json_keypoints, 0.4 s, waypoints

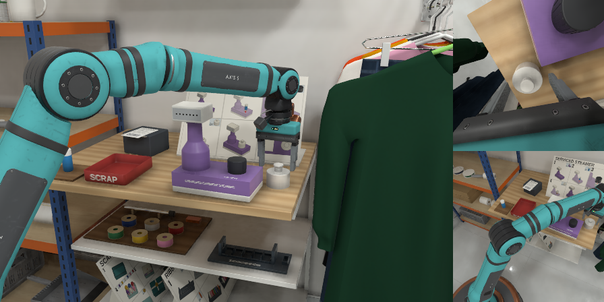R 919 -116 63, 0 0 -100, -26 97 0, 80. Camera 30 -729 443, 71 64 -30, 67 -75 -1
{"arm": {"points": [919.0, -116.4, 183.1, 932.1, -164.5, 63.1, 906.0, -68.3, 63.0]}}

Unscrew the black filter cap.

{"arm": {"points": [850.0, -84.4, 243.1, 847.4, -128.2, 123.0, 852.6, -40.4, 123.1]}}
